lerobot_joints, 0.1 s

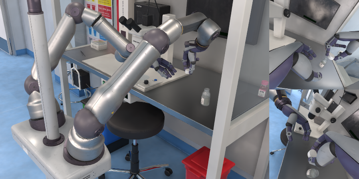R joints -7 39 53 12 70 -60, 608 -194 1025, -1 0 -100, 47 88 0, 24, tips 17 30 137, 24 71 138, 5 69 138, -11 28 71. L joints -35 37 109 25 -23 35, 559 -116 993, 21 -84 -50, -96 -27 3, 60, tips 17 -13 137, 26 -89 138, 5 -90 138, -15 -90 134. Camera -440 -953 1528, 61 66 -44, 74 -67 1
{"right_j1.pos": -6.5, "right_j2.pos": 39.2, "right_j3.pos": 52.8, "right_j4.pos": 11.8, "right_j5.pos": 70.4, "right_j6.pos": -60.3, "right_grip.pos": 23, "right_thumb_x.pos": 16.9, "right_thumb_y.pos": 29.7, "right_thumb_z.pos": 136.8, "right_index_x.pos": 24.2, "right_index_y.pos": 70.9, "right_index_z.pos": 138.3, "right_middle_x.pos": 5.5, "right_middle_y.pos": 69.2, "right_middle_z.pos": 137.5, "right_ring_x.pos": -11.0, "right_ring_y.pos": 27.7, "right_ring_z.pos": 70.9, "left_j1.pos": -35.3, "left_j2.pos": 37.4, "left_j3.pos": 108.5, "left_j4.pos": 24.7, "left_j5.pos": -22.6, "left_j6.pos": 35.5, "left_grip.pos": 57, "left_thumb_x.pos": 16.6, "left_thumb_y.pos": -13.1, "left_thumb_z.pos": 137.0, "left_index_x.pos": 25.9, "left_index_y.pos": -89.2, "left_index_z.pos": 138.0, "left_middle_x.pos": 5.5, "left_middle_y.pos": -90.0, "left_middle_z.pos": 137.7, "left_ring_x.pos": -15.3, "left_ring_y.pos": -90.1, "left_ring_z.pos": 133.9}

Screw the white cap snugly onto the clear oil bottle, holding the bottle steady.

{"right_j1.pos": -6.8, "right_j2.pos": 37.9, "right_j3.pos": 49.9, "right_j4.pos": 11.5, "right_j5.pos": 75.3, "right_j6.pos": -59.2, "right_grip.pos": 8, "right_thumb_x.pos": 18.9, "right_thumb_y.pos": 58.8, "right_thumb_z.pos": 126.8, "right_index_x.pos": 23.2, "right_index_y.pos": 54.1, "right_index_z.pos": 133.0, "right_middle_x.pos": 5.5, "right_middle_y.pos": 55.4, "right_middle_z.pos": 131.5, "right_ring_x.pos": -10.9, "right_ring_y.pos": 27.8, "right_ring_z.pos": 70.7, "left_j1.pos": -37.7, "left_j2.pos": 45.2, "left_j3.pos": 101.8, "left_j4.pos": 35.0, "left_j5.pos": -29.9, "left_j6.pos": 26.5, "left_grip.pos": 57, "left_thumb_x.pos": 16.7, "left_thumb_y.pos": -12.5, "left_thumb_z.pos": 137.1, "left_index_x.pos": 26.2, "left_index_y.pos": -89.6, "left_index_z.pos": 138.2, "left_middle_x.pos": 5.5, "left_middle_y.pos": -90.4, "left_middle_z.pos": 137.5, "left_ring_x.pos": -15.6, "left_ring_y.pos": -89.9, "left_ring_z.pos": 133.9}
